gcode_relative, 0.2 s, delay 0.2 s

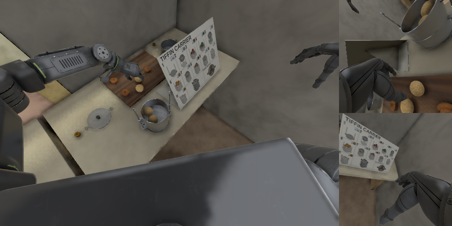R 322 -466 336, 0 0 -100, 100 0 0, 81, tips 13 -11 103, 18 89 104, 3 90 105, -11 90 102, -24 88 86. L 585 77 125, 30 -6 -95, 22 98 1, 33, tips 13 -8 105, 12 -70 106, 5 -37 62, -8 -34 55, -18 -33 50. Base. Camera 115 -12 617, 45 -8 -89, -17 -98 0

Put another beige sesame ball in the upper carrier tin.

T2 G91 G1 X0.4 Y0.7 Z-6.8 A0.0 B0.0 C0.0 S33.1
